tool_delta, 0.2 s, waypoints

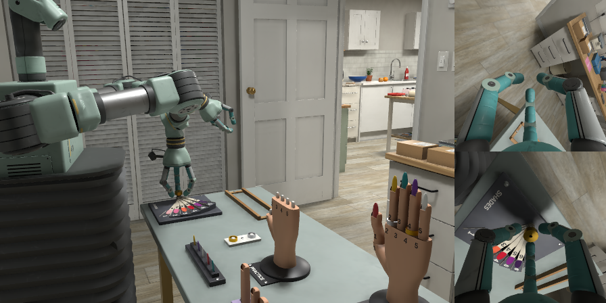R -171 395 1212, 0 100 0, 76 0 65, 34, tips 0 -25 147, 22 12 146, -22 13 146. L 3 230 1520, 64 65 42, 63 -75 20, 26, tips 0 21 146, 18 -11 147, -18 -11 147. Base. Camera 1201, -1 21 98, 100 3 0

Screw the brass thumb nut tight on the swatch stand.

R500500500501501472492t500505500i496498500m503498500 L500500500500500500501i500500500m501499500 B500500500
